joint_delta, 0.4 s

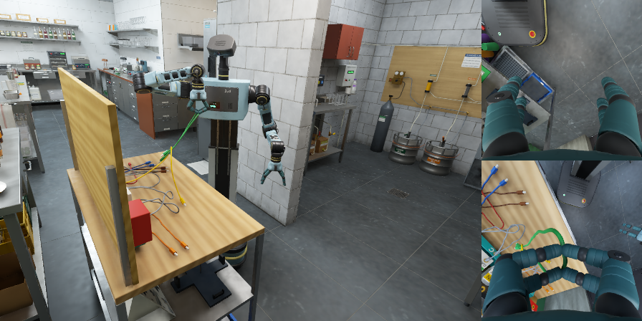R joints 102 40 -73 128 113 -103 -14, 310 -98 1214, 0 -1 -100, -27 96 0, 0, tips 19 -6 108, 19 7 109, -19 7 109, -19 -6 108. L joints -29 14 13 121 19 -95 -94, 272 340 834, 0 0 -100, 0 100 0, 112, tips 19 66 131, 19 -66 131, -19 -66 131, -19 66 131. Torso joints 813. Base. Camera 1660 188 1540, -92 -3 -39, -6 100 5

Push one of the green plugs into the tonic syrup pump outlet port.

R516408475471489532599500t500515487i500479477m500480479r500520478 L499500500498500502499500t500500500r500500500 T501 B500500500
